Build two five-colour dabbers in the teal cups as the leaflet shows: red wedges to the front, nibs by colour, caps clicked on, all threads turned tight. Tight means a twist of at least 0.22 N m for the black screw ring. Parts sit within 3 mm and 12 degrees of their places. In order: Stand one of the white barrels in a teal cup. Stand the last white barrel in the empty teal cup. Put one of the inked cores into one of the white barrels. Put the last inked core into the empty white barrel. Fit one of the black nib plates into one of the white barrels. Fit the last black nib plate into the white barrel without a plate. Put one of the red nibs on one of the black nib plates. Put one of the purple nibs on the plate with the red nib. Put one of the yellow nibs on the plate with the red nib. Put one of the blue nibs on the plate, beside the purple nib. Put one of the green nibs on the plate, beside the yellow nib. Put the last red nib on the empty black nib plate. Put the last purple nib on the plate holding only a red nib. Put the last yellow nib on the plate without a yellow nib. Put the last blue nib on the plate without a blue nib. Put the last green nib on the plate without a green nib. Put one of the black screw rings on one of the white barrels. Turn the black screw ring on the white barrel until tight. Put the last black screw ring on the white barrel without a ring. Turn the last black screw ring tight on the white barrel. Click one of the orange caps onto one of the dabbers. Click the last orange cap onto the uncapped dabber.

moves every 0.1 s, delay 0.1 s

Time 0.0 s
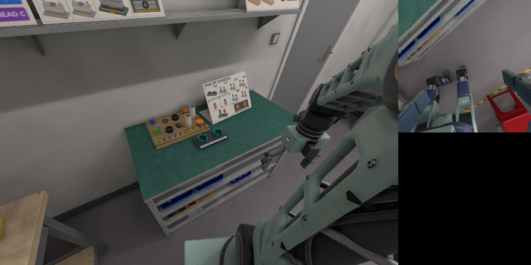C543 R579618326500600499600500507138e538501264

hold
R496499503500498500500
R489498509500496500500
R479499517500492500500
R469502524500489500460
R461504530500486500460
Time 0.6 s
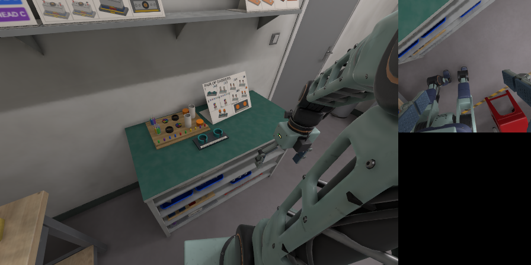C543 R572618331501600499599500516138e537502265

R457504534500484500460
R454505537501482501460
R453506537501482501460
R453507537501483501460
R453507537501483501500
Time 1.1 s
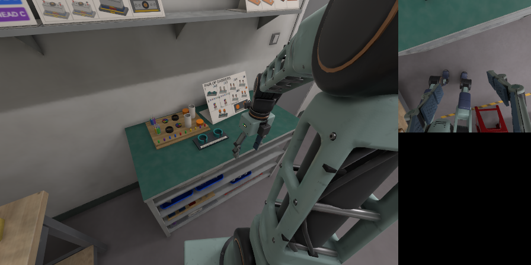C543 R549621350501600499589500545084e535503276

R454508537501482501500
R454508537501482500500
R454508537501483500500
R453508537501483501500
R455508536501483501500
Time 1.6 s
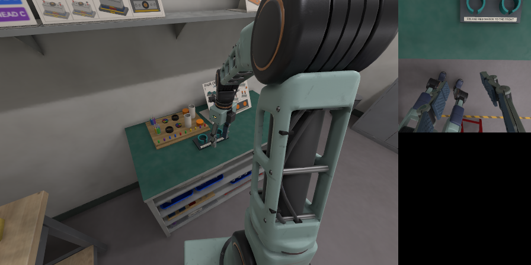C543 R524625370501600499570500571066e529508294

R454508537501482501500
R454509537501482501500
R454510537501483501500
R455510536501483500500
R455510537501482500500
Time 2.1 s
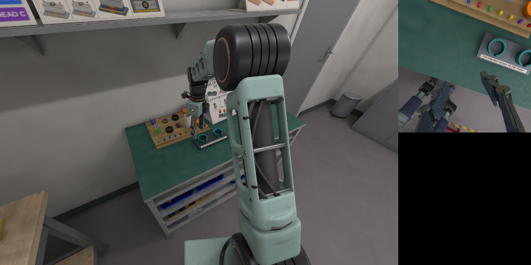C543 R499630390500600499543501590066e521520313

R456511536501483501500
R457512535501484501500
R462512531501486501500
R468512525501488501500
R478511519502491501500
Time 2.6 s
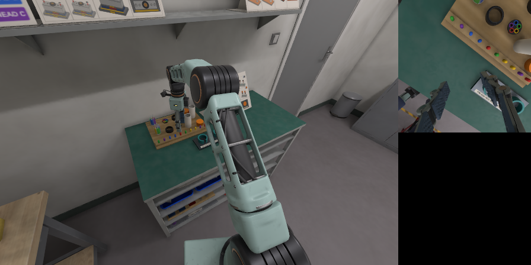C543 R476636408500600499515501599066e510540330

R486509513502494500500
R493507507501497500500
R497503503
hold
hold
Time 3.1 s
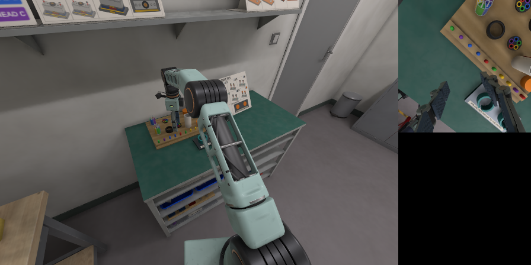C543 R471640413500600500507500600066e506551335

hold
B504499500
B515495500
B529491500
B542487500
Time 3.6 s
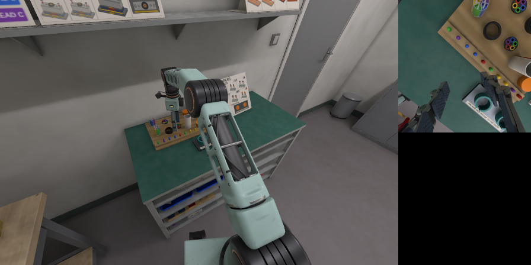C543 R471639414500600501507499600066e506550334

B551484499
B555482499
B556482500
B553483500
B547485500
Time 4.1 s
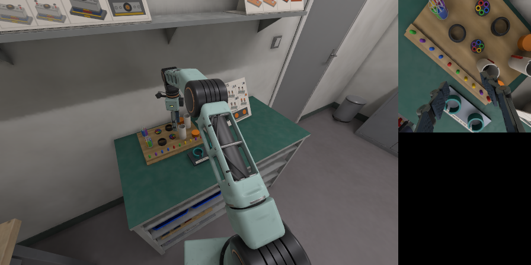C543 R471640413500600500507500600066e505550332

B536489500
B522493500
hold
hold
hold
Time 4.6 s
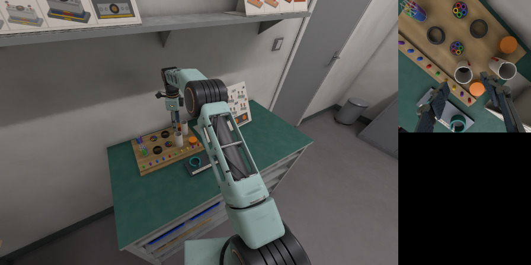C543 R471640413500600500507500600066e506550335

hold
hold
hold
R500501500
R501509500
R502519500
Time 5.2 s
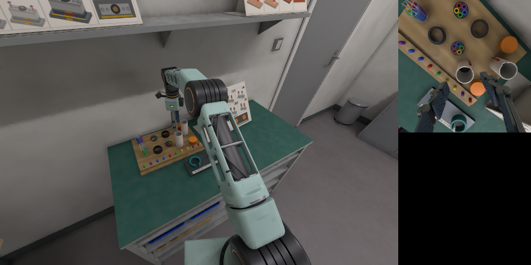C543 R471640413500600500507500600066e506550335

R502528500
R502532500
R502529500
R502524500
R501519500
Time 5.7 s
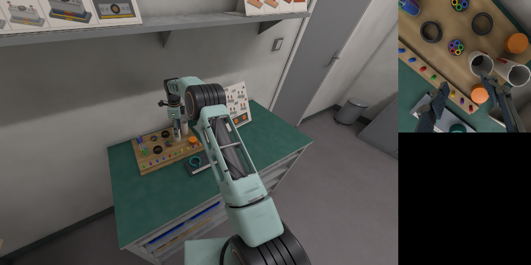C543 R472653413500600500507500600066e506555337

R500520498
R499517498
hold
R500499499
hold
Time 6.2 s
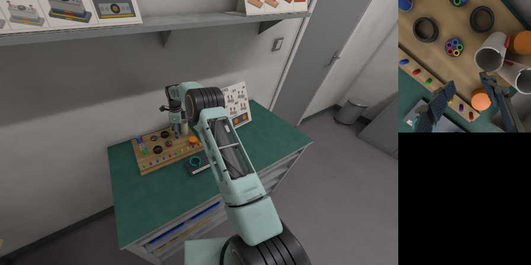C543 R472660413500600500507500600064e505557338

hold
hold
R500492500
R500484500
R500478500
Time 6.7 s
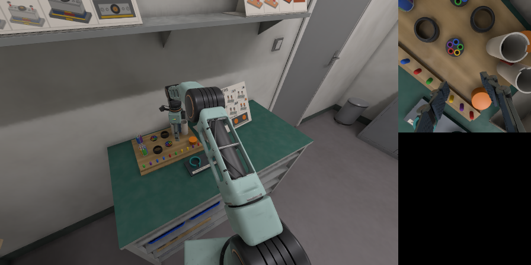C543 R472659413500600500507500600066e505557338

R500477500500499500500
R500479500500496500500
R500484500499494500500
R499493501500494500500
R499503500500496500500
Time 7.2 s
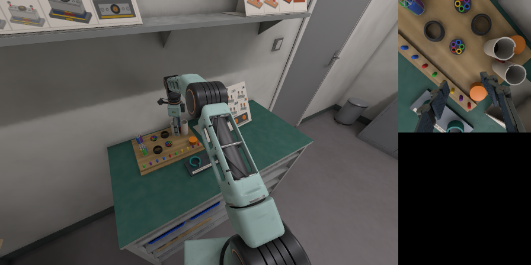C543 R472648413500600500502500600066e506552336

hold
hold
R500500500
hold
R500500501500500501500
R498496508500503504500
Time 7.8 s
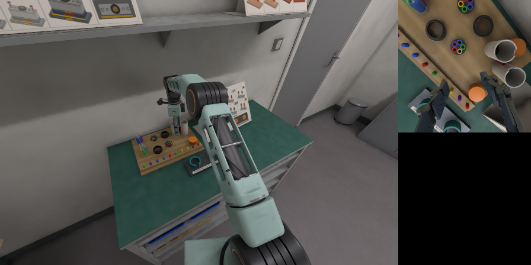C543 R471648413500600500498500600066e507553336

R495492517500506509500
R491493529500510515500
R488497538501514520500
R488501539503514521500
R489503536504513519500
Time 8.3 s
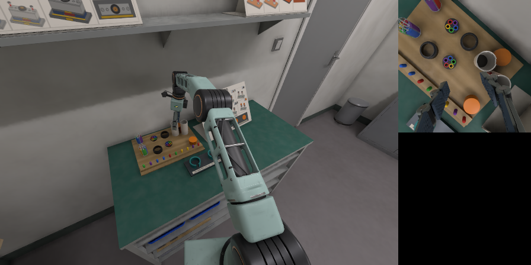C543 R468646424480598502513501599066e512562342

R492505527504509514500
R495508518503506509500
R497505509502504505500
hold
hold
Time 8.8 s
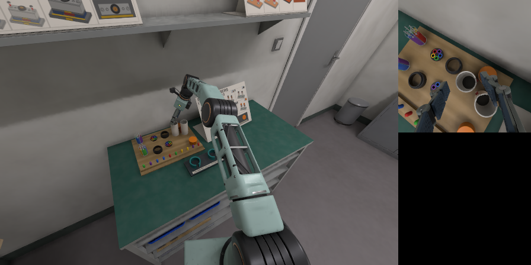C543 R464649437460591511528500596066e518570346

hold
hold
hold
R499508501
R497517501499499499500
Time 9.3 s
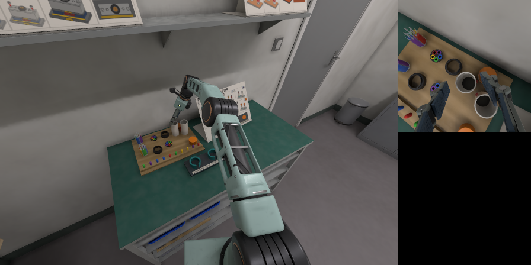C543 R464649437459591512528500596066e518570346

R497522501
R499520500
R501516500
R501513500
R500508501
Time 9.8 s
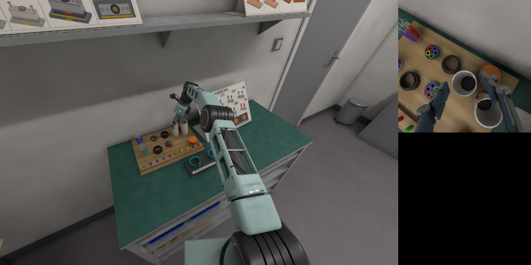C543 R463659437460591511527501596066e516577347

R500503500
hold
hold
R500500500500501500475
hold
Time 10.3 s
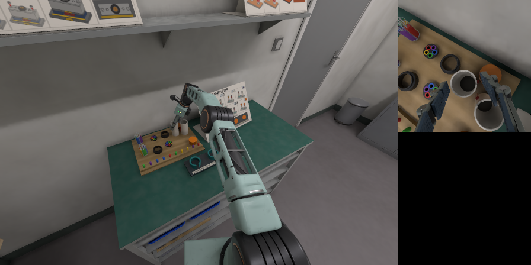C543 R463660437460591511527501596066e516578347

hold
hold
hold
hold
R500499500500500500493
R500493500500500500504
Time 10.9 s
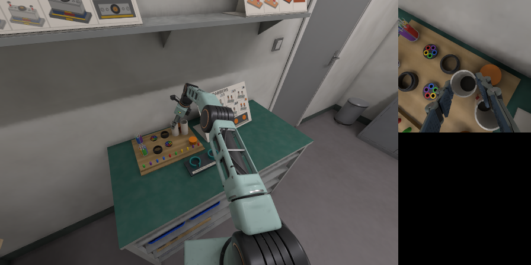C543 R463660437460591511528501596046e516578347

R500486498500501500500
R500485490500506500500
R500488482500511500500
R502489474500515500500
R504490467500520500500
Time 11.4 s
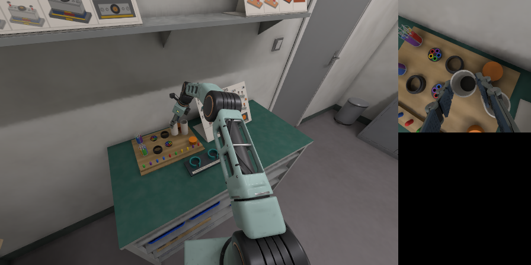C543 R463654432461591516539500592046e519563344

R506491461499524500500
R508492458498527499500
R511493457498530499500
R515493458499532499500
R519494461499532500500
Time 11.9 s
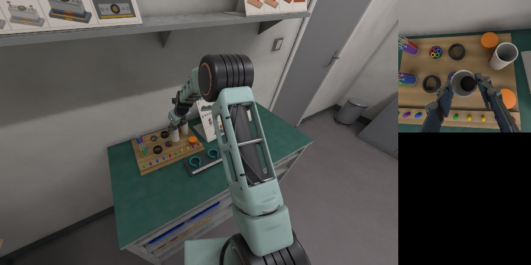C543 R468649410473590533578500562046e515533326

R522495466498532500500
R526496470498533499500
R528496474499533499500
R531497477499533499500e460498464
R534497481499532499500
